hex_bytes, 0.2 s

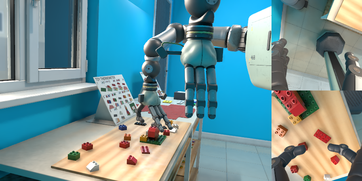R 62 264 1000, -1 100 1, 68 1 -73, 44, tips 0 -32 129, 23 102 129, 0 30 130, -23 98 133. L 141 95 565, 0 100 0, 6 0 100, 126, tips 0 76 145, 23 -74 147, 0 -74 147, -23 -74 147. Base. Camera 373, 1 12 99, 100 -5 0

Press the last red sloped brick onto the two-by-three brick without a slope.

5E292981C80C7FEB38A6D800800800800800800800800800800800800800800800800800800000800800800800800800800800800800800800800800800
